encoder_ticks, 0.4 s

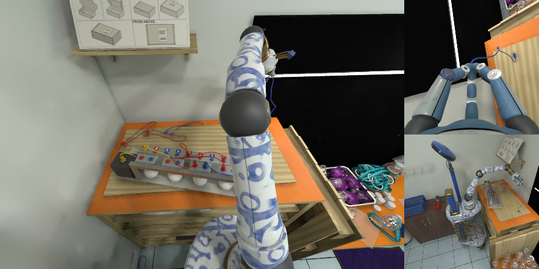R joints -22 33 -46 63 -10 52 -134, 690 -188 1286, 47 -61 -64, -38 51 -77, 0, tips 0 -5 148, 5 5 149, -6 4 149. Torso joints 573. Base. Head -3 46. Camera 21 147 1598, 70 -3 -72, -5 -100 0
1799,2429,1521,2766,1938,2640,521,0,0,-5,148,5,5,149,-6,4,149,573,0,0,2048,2016,2568

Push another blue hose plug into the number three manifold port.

1744,2460,1523,2801,1938,2682,622,15,0,11,138,-16,-9,133,15,-8,134,572,0,0,2048,2015,2568
